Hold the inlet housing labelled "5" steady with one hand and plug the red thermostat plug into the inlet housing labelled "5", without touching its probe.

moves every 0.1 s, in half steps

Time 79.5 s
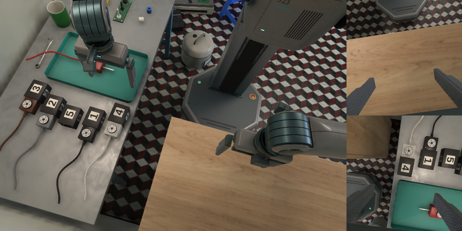C569 R465668339500600500403500526128e459584422 L566668276500600500597500475128e650614281

R503498503500500500497 L504498501
R494504500
R480516496498500501492
R455536488496500501500
R432558481493500502492 L501498502
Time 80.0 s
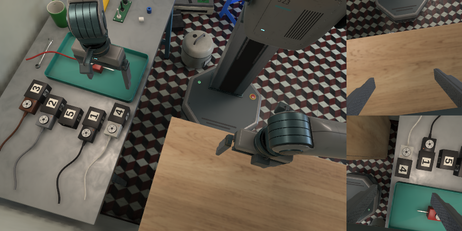C569 R461671338500600499403500525109e458585422 L566667276500600500597500475128e650614281

R413574476491500503500
R400586471491500503492
R394590470488500505500
R392592471488500505492
R390592470488500505500
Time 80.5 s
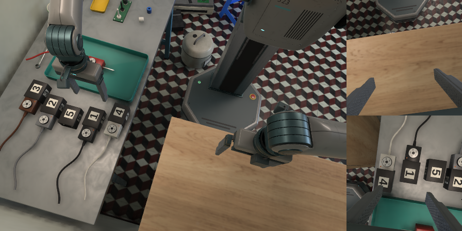C569 R442688332499600493403501525093e454595418 L566668276500600500597500475128e650614281

R390592470488500505492
R389592468488500505500
R390592468488502505494
R394592470488502505500
R404592471490500505500
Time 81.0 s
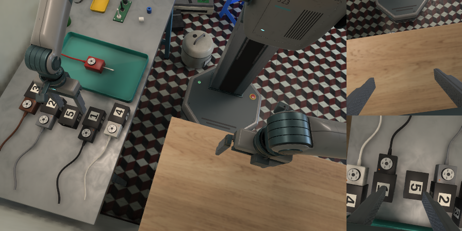C569 R421706326498599487403501526079e452603409 L566668276500600500597500475128e650614281

R428584476490500505500
R456570480
R481548488
R494526494
hold
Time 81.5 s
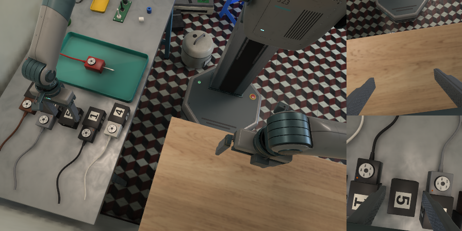C569 R413718323496599483403500526079e452610400 L566667276500600500597500475128e650614281

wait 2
R504496501
hold
R504498501
R505512497
R504526493
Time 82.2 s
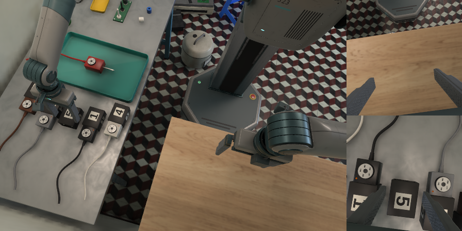C569 R413719322496598483403500526079e452611400 L566667276500600500597500475128e650614281

R503542490e505516456
R503550490e508514446
R502550492e509512442
R502542494e513504437
R501526496
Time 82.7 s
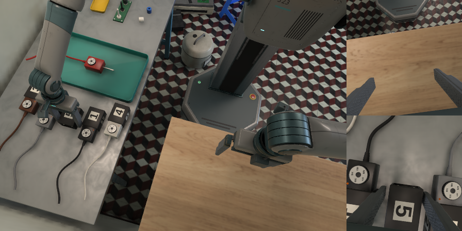C569 R413729320496599483403500526079e453612392 L566668276500600500597500475128e650614281

hold
hold
hold
R501496502
hold
R502496501502500501460
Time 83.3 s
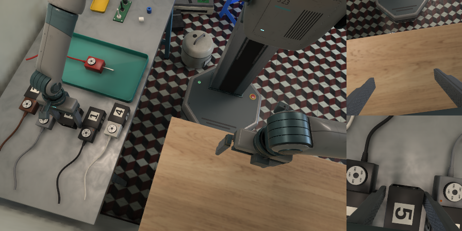C569 R413730320496598483403500526079e454612389 L566667276500600500597500475128e650614281

R504496501502500501460
R504496501500500500460
R503496503500500500490
R503496503500500500490
R503496503500500500490
hold
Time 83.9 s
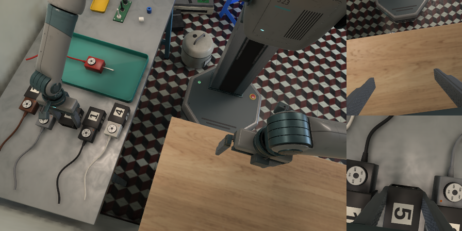C569 R413730320496598483403500526065e454612389 L566668276500600500597500475128e650614281

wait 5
R503494503
R505492504
hold
hold
hold
hold
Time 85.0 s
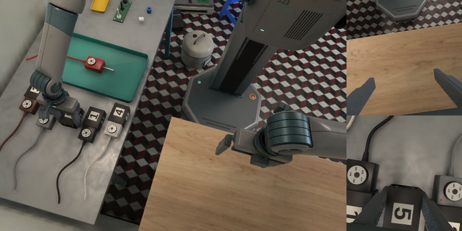C569 R413730320496598483403500526065e454611389 L566667276500600500597500475128e650614281

R503474503
R503450503
R503412503
R507384504501504502500 L503498503
R519376506500516500500 L493500508503496503500
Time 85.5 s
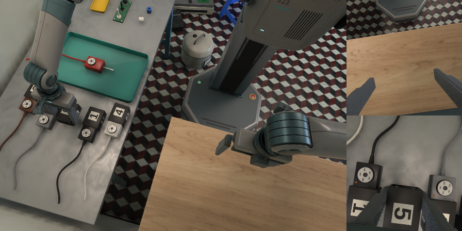C569 R413717320495598483404500527065e454606393 L566668276500600500597500475128e650614281

R534384511502530501500e518414522 L480502517509490505496
R545408516502542501500e523414507 L461506532518482510500
R549430517502550501500e528416496 L445510542526474512500
R550448520502552501500e531422489 L432512550531470516497
R553458518501554498500e533426481 L425510554533466516494
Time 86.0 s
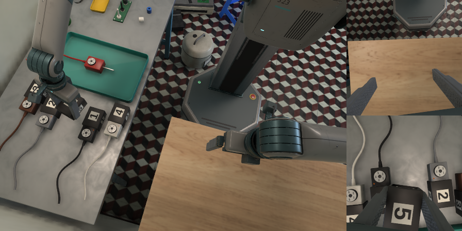C569 R421702322490598485415499553065e458589397 L556669282493599513599509489118e646618281

R555460519501554498500e537428474 L422510558535464517500
R555462519501554498500 L419510559535464517500
R554464521502554501500 L420510557535464517500
R555464519502552501500 L420510557534464519495
R555464519500552500500e539446474 L418508556534464519500
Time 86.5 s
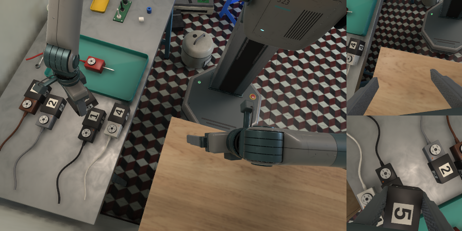C569 R431696326486598490439499579065e466574392 L541672293477592532597519516113e639627283

R555464519500554500500e528460492 L418508554536464519497
R554464521500554500500e517472505 L418506554536464517500
R554464521500554500500e509480511 L418506554536464517500
R555464519501554498500e505486516 L418506554535464517500
R555464519501554498500e500490519 L419506553534464519495
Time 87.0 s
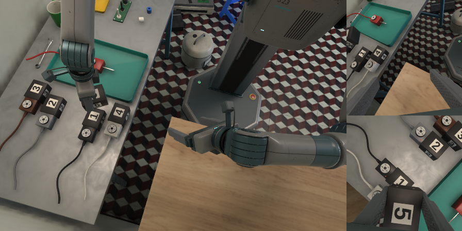C569 R441690329483598495471500596065e471566393 L524674303458579544588522543105e635638285

R557464520501554498500e497496522 L419506553534464519500
R557464520500554500500e492502525 L418506550536464519500
R557466520500554500500e490506526 L418506550536464519500
R555466519500552500500e494502519 L418504548536464519495
R555464517500552500500e495504515 L418504548535464517500
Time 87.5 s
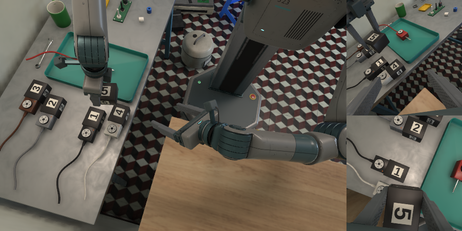C569 R451684332483598501506500600065e471565398 L508675313439562549572518567100e632651288

R555464517500552500500e501496509 L421504547535464517500
R555466517500552500500e508488500 L419504546535464517500
R551468518500550500500e509488499 L421504547536464519495
R543472515500540500500e504496501 L419504546534464519500
R534478512501530498500e497504503 L419504546532466518497
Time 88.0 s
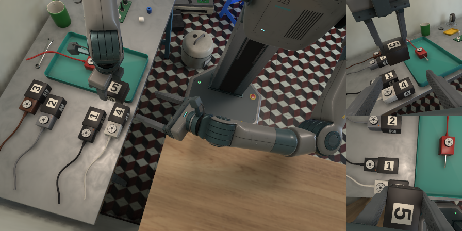C569 R461678335483598507537500593065e472562400 L492677321422544544552507585092e629663294

R522486509501518498500e495508503 L417502546527472515500
L415500545520480510495
L416498543
R504496501 L419498540505492504500
L428498537
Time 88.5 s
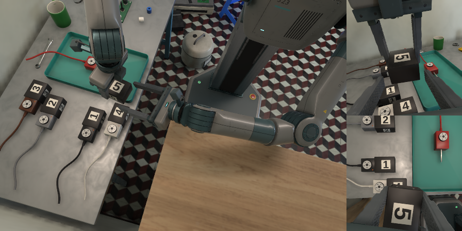C569 R462678336485599508543499590065e472563401 L475677329415535540542500591087e618668302

L443498530
L463496520
L482496511500500500497
L496496505500500500497
L501498502
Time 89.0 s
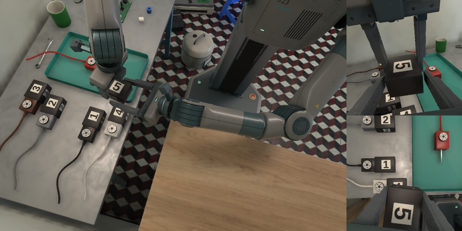C569 R462677336485599508543499591065e472563401 L469677332415535539542500591084e611667306

hold
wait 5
L507494504
hold
hold
hold
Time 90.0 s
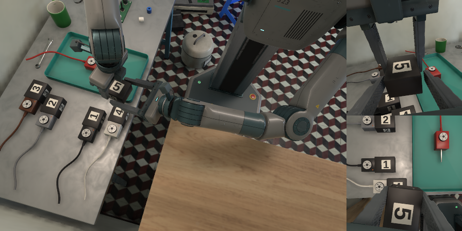C569 R462677336485599508543499591065e472563401 L469677333415535539542500591084e611667306

hold
L504496501500500500460
L504496501500500500460
L504496501500500500460
L503496503499500502490
L503498503499500502490
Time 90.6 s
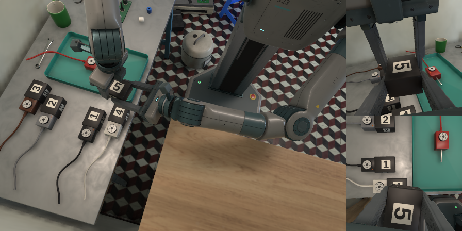C569 R462677336485599508542499591065e472563401 L469677332415535539542500591065e611667306

L503498503499500502490
L504496501500500500500
hold
hold
hold
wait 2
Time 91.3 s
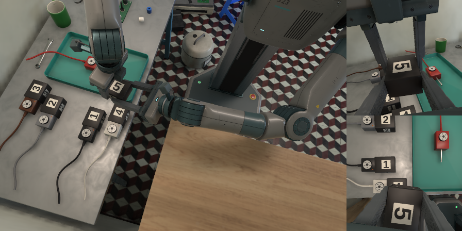C569 R462677336485599508543499591065e472563401 L469677332415535539542500591065e611667306

R503498503500500500520
hold
hold
L503496503
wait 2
R483496509
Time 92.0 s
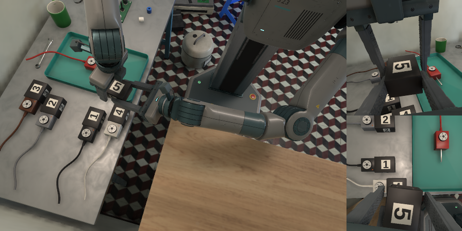C569 R462678336485599508542499591085e472563401 L469677332415535539542500591065e611667306

R462498522
R431504542499500502500
R412514563499498504500
R413536586500496506500
R427558603503492509500
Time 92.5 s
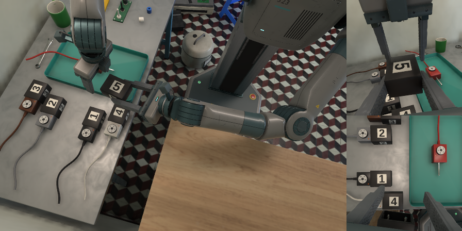C569 R448681346483598507542500591085e468567411 L469677333415535539542500591065e611667306

R442576614505490512500
R451586619504488514500e484526554
R454588622504486514500e485526548
R456588624504486514500
R456588623506488514500
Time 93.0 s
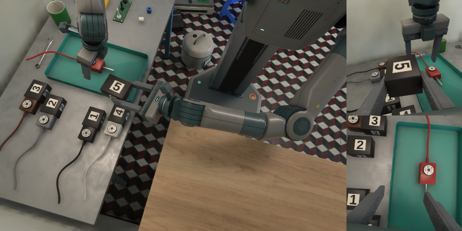C569 R438697368475596508534501594085e465573423 L469677332415535539542500591065e611667306

R456588623506488514500
R458590615505488512500
R460588603505490512500
R468578576
R475564547503496505500
